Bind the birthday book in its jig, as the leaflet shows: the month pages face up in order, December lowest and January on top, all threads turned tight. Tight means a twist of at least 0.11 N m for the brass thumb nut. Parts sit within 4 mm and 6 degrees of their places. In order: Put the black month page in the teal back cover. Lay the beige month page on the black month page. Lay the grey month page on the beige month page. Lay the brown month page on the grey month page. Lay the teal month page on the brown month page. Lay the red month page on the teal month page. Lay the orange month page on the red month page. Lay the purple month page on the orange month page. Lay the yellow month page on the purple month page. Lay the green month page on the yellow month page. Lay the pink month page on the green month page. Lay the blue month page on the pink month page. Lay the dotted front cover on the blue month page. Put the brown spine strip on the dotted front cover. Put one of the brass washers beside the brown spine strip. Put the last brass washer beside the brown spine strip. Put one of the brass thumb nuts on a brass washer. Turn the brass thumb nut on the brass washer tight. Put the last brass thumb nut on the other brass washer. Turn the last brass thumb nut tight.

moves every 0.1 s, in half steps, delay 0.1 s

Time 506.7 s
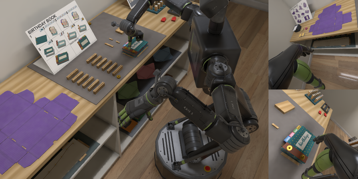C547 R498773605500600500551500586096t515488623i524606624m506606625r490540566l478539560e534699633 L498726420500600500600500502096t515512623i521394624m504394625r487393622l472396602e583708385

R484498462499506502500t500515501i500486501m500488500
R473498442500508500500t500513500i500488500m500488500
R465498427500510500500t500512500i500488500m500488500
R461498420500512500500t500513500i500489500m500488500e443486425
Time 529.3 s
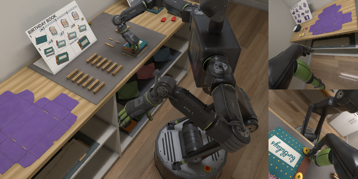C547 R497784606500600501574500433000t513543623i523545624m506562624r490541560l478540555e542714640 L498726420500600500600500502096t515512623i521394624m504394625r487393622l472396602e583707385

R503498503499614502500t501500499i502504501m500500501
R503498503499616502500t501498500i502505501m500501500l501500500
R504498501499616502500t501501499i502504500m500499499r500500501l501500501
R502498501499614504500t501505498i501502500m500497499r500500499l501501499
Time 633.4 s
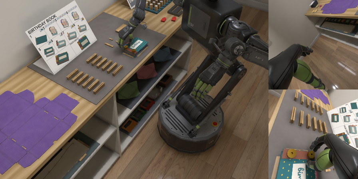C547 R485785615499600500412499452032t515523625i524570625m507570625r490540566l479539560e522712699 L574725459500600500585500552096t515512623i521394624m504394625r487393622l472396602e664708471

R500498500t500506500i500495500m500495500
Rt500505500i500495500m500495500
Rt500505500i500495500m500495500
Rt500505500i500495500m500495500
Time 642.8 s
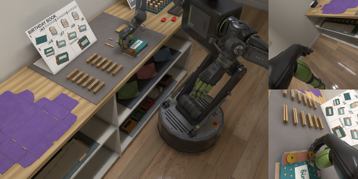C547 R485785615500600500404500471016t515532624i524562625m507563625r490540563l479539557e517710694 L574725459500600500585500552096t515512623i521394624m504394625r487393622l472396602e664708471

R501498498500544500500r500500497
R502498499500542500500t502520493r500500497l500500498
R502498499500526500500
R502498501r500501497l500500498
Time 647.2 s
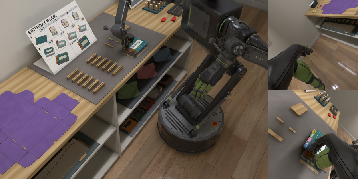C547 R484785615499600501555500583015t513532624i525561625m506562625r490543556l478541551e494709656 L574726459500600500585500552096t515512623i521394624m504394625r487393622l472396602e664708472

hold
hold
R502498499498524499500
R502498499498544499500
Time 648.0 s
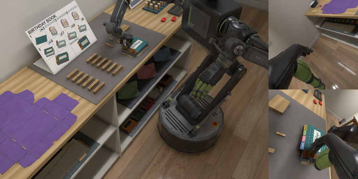C547 R484785615500600500578500563014t512532623i525562625m506561625r490543556l478541551e495710658 L574725459500600500585500552096t515512623i521394624m504394625r487393622l472396602e664708472

Rt510519494i496486495m500492497
R501498502
R501498502500514500500
R501498502500536500500
R499498502500538500500t511520493i498486495m500494498
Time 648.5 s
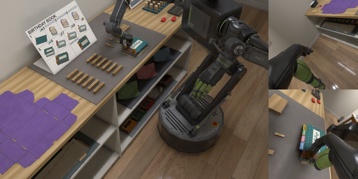C547 R484785615500600500585500553014t513531624i523563625m506559624r490543556l478541551e495711659 L574726459500600500585500552096t515512623i521394624m504394625r487393622l472396602e664708472

R499498502500522500500
hold
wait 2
R501498502t509515495i498489496m500498499
Rt503505499i499496499m500499500
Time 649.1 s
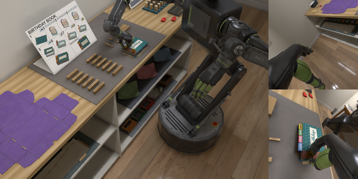C547 R484785615500600500589500545015t512531624i524563625m506559625r490543556l478541551e495711660 L574725459500600500585500552096t515512623i521394624m504394625r487393622l472396602e664708472

Rt500499500i500501500m500501500
Rt500497500i500503500m500503500
Rt501495500i500505500m500505500
Rt502492500i500508500m500512500r500498503l500499504
Rt502493500i500506500r500497504l500499503
Rt502496501i500503500m500506501r500498506l501498506
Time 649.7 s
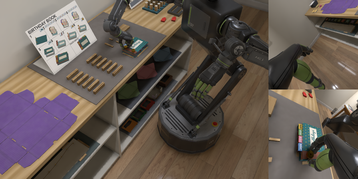C547 R484785615500600500589500545029t513525624i524570625m506567625r490542557l478541552e496711661 L574725459500600500585500552096t515512623i521394624m504394625r487393622l472396602e664708472

Rr500499503l500500503
Ri500499500r500500502l500500503
Rr500500502l500500502
hold
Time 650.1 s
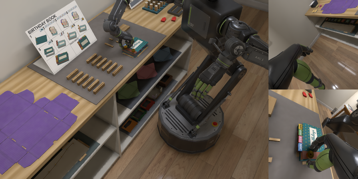C547 R484785615500600500589500545033t515522625i524571625m506571625r490540563l478540557e496711661 L574725459500600500585500552096t515512623i521394624m504394625r487393622l472396602e664708472

Rr500500502
Rt500496500i500505500m500505500r500500502l501500501
R501492502t500495500i500506500m500506500r500500502
R501482502r500500502
R502466501l500499501
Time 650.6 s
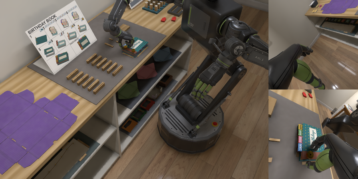C547 R484784615500600500589500545043t515518625i524576625m506576626r490540565l479540559e496710661 L574725459500600500585500552096t515512623i521394624m504394625r487393622l472396602e664708472

R504450499500498500500
R515430486500490500500
R530418469500480500500
R543418452500472500500e492450462
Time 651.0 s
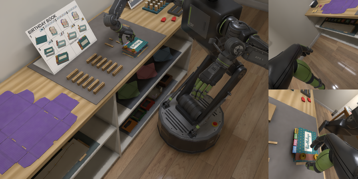C547 R487770611500600500586500551044t515517625i524577625m506576626r490540566l479539560e496705661 L574725459500600500585500552096t515512623i521394624m504394625r487393622l472396602e664708472

R550428444500468500500e492442450
R544442450500470500500e496440449
R533456466500478500500e500452458
R517476484500488500500
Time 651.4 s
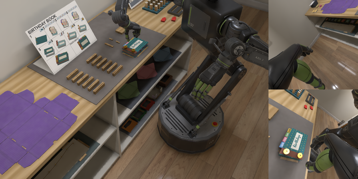C547 R496757601499600500573501568044t515517625i524577625m506576626r490540566l479539560e495693651 L574726459500600500585500552096t515512623i521394624m504394625r487393622l472396602e664708471

R505492497
hold
hold
hold
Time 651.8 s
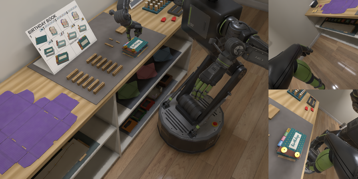C547 R497756600499600500572500570044t515517625i524577625m506576626r490540566l479539560e495692650 L574725459500600500585500552096t515512623i521394624m504394625r487393622l472396602e664708471

hold
hold
hold
hold
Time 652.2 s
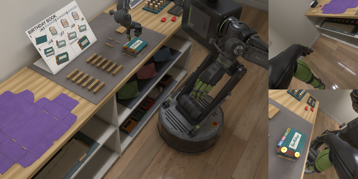C547 R497756600499600500572500570044t515517625i524577625m506576626r490540566l479539560e495692650 L574725459500600500585500552096t515512623i521394624m504394625r487393622l472396602e664708471

hold
hold
hold
hold
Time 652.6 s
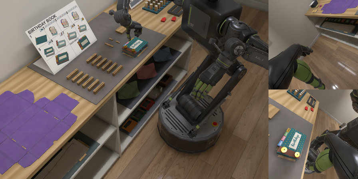C547 R497756600499600500572500570044t515517625i524577625m506576626r490540566l479539560e495692650 L574725459500600500585500552096t515512623i521394624m504394625r487393622l472396602e664708471

done
